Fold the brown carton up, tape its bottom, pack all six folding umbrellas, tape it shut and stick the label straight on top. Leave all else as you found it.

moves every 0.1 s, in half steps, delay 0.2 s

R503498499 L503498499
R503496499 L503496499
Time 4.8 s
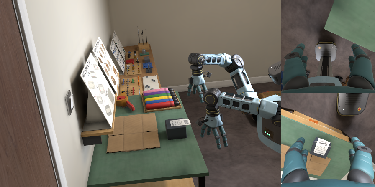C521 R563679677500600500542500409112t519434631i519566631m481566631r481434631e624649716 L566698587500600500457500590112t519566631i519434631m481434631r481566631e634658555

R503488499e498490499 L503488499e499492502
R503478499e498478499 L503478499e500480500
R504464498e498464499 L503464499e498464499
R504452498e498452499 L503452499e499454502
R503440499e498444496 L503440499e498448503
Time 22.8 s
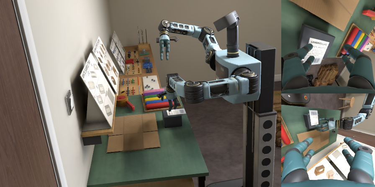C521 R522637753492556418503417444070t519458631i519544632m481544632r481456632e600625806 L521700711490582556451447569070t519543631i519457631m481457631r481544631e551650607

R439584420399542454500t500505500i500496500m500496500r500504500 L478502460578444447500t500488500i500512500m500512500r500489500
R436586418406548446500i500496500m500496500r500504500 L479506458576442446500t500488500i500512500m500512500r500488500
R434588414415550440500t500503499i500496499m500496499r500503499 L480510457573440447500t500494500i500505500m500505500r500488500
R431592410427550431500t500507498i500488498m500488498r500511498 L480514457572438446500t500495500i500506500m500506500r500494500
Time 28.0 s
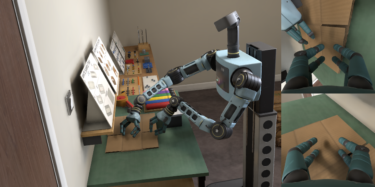C521 R457726675462560430411498547052t519466631i519534631m481536631r481466631e539672753 L494720669433574497574567503028t519523631i519479631m481479631r481521631e581704618

L466450498
Rm500495500 L463452498r500501500
Rm500494500 L479454499500500504500
L503460499500500507500
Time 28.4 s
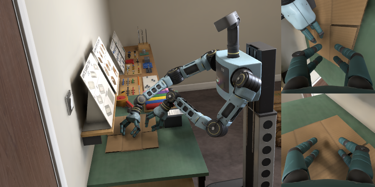C521 R457726675462560430412498547052t519466631i519534631m481536631r481466631e539672753 L488712669433574497574567503030t519523631i519477631m481477631r481523631e575700620

L529480499
Rm500494500r500498500 L549508497503500502500
Rm500493500 L559532497504500498500
L562546499507500497500
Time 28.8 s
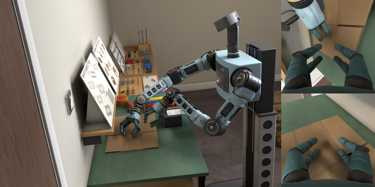C521 R457726675462560430412498547052t519466631i519534631m481536631r481466631e539672753 L492709669431572497572569503030t519523631i519477631m481477631r481523631e576701619

L553550498504498509500
Rm500492499 L540550499501498524500
L531548500500498538500
L525544501499498544500e559518462
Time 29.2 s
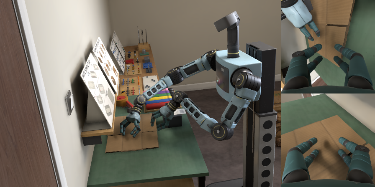C521 R457726675462560430412498547052t519466631i519534631m481536631r481466631e539672753 L501716668428569499569572505030t519523631i519477631m481477631r481523631e586706614

Rr500498500 L520532503499500535500
Rm500491499 L512518503
hold
hold
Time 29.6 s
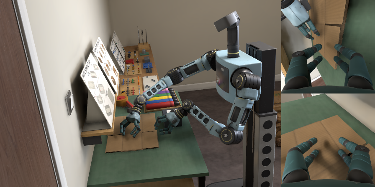C521 R457726675462560430411498546052t519466631i519534631m481536631r481466631e539672753 L504722669416554498553584505030t519523631i519477631m481477631r481523631e594708609

hold
Rm500490499
hold
L500500500
L499500502
hold
Rm500489499
L500500500
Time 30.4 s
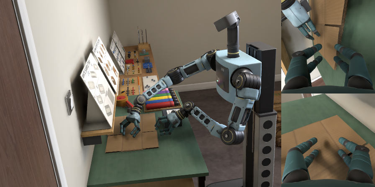C521 R457726675462560430411498546052t519466631i519534631m481535631r481466631e539672753 L503722669415553498553585505030t519523631i519477631m481477631r481523631e594708609

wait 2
R507516500 L498512499498500485500
Rm500488500 L494524499497502470500
L489534498496504457500
R507518500 L486536500495504455500
L479526499498502466500
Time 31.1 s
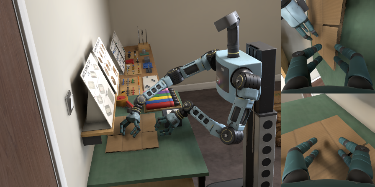C521 R457726675462560430412498547052t519466631i519534631m481535631r481466631e539672753 L503724669420561498561580504030t519523631i519477631m481477631r481523631e591708611

Rm500488499 L471512501
Rr500500501 L463504498
L462500497
L471500498
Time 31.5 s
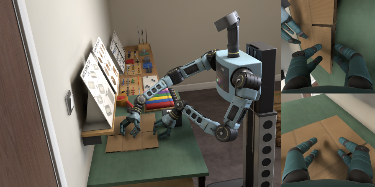C521 R457726675461560430412498547052t519466631i519534631m481534631r481465631e539672753 L500729669433574498574568502030t519523631i519477631m481477631r481523631e586706615

hold
L482504498499500502500t500496500
Rr500497500 Lt500494499r500495499
Lt500493499r500494499
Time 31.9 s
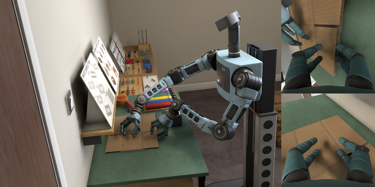C521 R457726675462560430412498547052t519466631i519534631m481534631r481468631e539672752 L497728669434575498575566502035t519528632i519477631m481477631r481527631e584705616

Rr500496500 L485504498t500492499r500493499
Rm500489498 L485500498t500491499r500492499
Lr500491499
Rr500495500 L487496499t500490499
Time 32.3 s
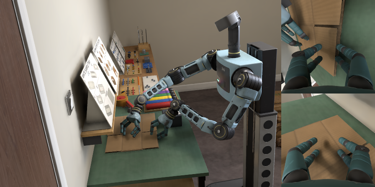C521 R457726675462560430412498547052t519466631i519534631m481534631r481468631e539672753 L497728669434575498575566501034t519527631i519477631m481477631r481527631e583705616

L487494499t500489499r500490499
Rr500494500 L487492499t500488498r500489498
L487492499t500488498
Rr500493500 L487488499t500488498r500489498
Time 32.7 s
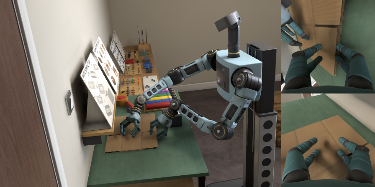C521 R457726675462560430412498547052t519466631i519534631m481533631r481468631e539672753 L496728669434575498575566501033t518526632i519477631m481477631r481526632e583705617

Rm500490499r500493501 L487484499t500488497
L484478499t500487497r500495499
L479472499t500486496r500496499
L475462499r500497499
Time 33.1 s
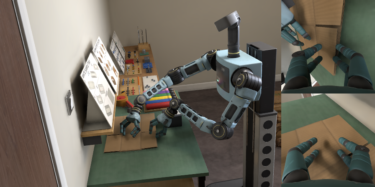C521 R457726675462560430412498547052t519466631i519534631m481533631r481467631e539672753 L496726669434575498575566501033t518526632i519477631m481477631r481520631e582704617

L471456498t501488497r500504500
Rm500491499r500493500 L463452498r500506501e468480506
Rr500494500 L468452499t500504501
Rr500495501 L466450498t500509502
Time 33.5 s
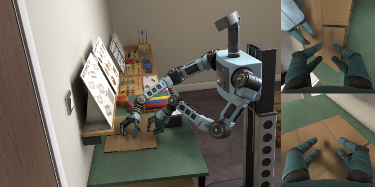C521 R456726675462560430412498547052t519466631i519534631m481532631r481465631e539672753 L491719669433575498575567501020t519513629i519477631m481477631r481520630e578702618

Rm500493500 L466450498t500509502
L484454499500500504500t500505501
Rm500494500 L508460498500500507500
L534484498501500506500
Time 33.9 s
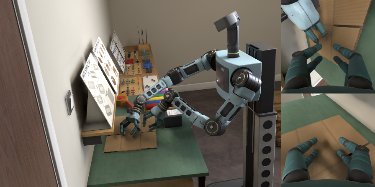C521 R457726675462560430411498547052t519466631i519534631m481532631r481465631e539672753 L486711669433574498574567501029t519522631i519477631m481477631r481523631e573698620

L552512497504500500500
Rm500495500 L560536495506500499500
L559548497506500499500
L550550496504498512500
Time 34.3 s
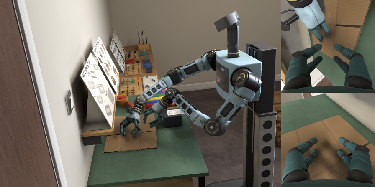C521 R457726675462560430411498546052t519466631i519534631m481532631r481466631e539672753 L491710669431573499573569502030t519523631i519477631m481477631r481523631e577701617

L536548499502498527500
Rm500495500 L529548499501498540500
L525544501499498544500
Rm500496500 L520532503499500532500
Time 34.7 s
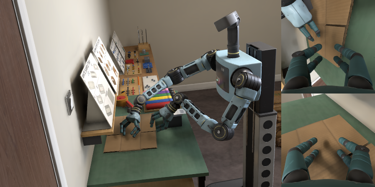C521 R457726675462560430411498547052t519466631i519534631m481533631r481466631e539672753 L499717668425567499567574504030t519523631i519477631m481477631r481523631e588706612

Rm500496500r500495500
Rm500496500
Rm500497501
hold
